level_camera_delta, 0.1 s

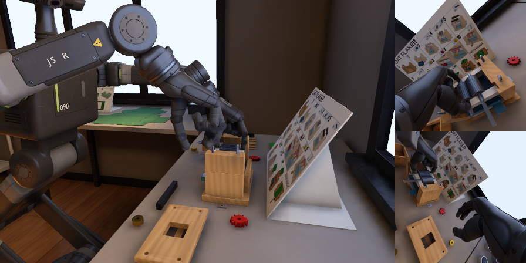R -5 157 473, 0 100 0, 95 0 30, 26, tips 15 26 125, 24 67 125, 6 67 125, -10 40 66, -21 39 59. L 90 248 725, 1 100 0, -97 2 25, 42, tips 14 -8 124, 15 -86 125, 7 -44 67, -10 -41 59, -22 -41 54. Base. Camera 377, -1 28 96, 100 2 0

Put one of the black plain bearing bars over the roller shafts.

R500500500500500500501t500501500i500499500m500500500r500500500l499500500 L501499500500500500499t500499500i501502500m500500506r501503504l501502505 B500500500
